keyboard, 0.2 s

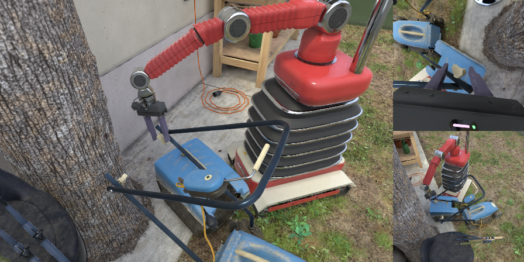R -171 756 841, 20 96 -21, -84 28 46, 61. Camera 1348, -1 65 76, 100 2 0

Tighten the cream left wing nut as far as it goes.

> d1 f6 s2
